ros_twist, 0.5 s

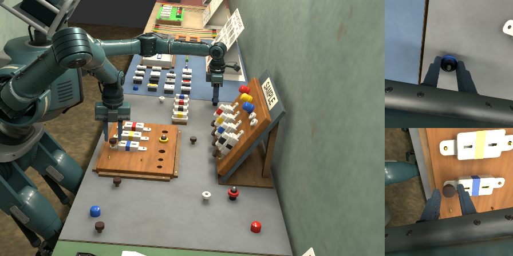R 291 -66 862, 1 0 -100, 96 29 0, 32. L 584 427 839, 5 1 -100, 14 -99 0, 29. Base. Camera 696 -1318 1595, -10 88 -46, 98 15 8

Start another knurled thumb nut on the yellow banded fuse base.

right_twist: {linear: {x: 0.026, y: -0.115, z: 0.045}, angular: {x: 0.00, y: 0.00, z: 1.04}}
right_gripper: {position: 0.040}
left_twist: {linear: {x: -0.031, y: -0.113, z: 0.108}, angular: {x: 0.00, y: 0.00, z: 0.00}}
left_gripper: {position: 0.000}
cmd_vel: {linear: {x: 0.000, y: 0.000}, angular: {z: 0.000}}
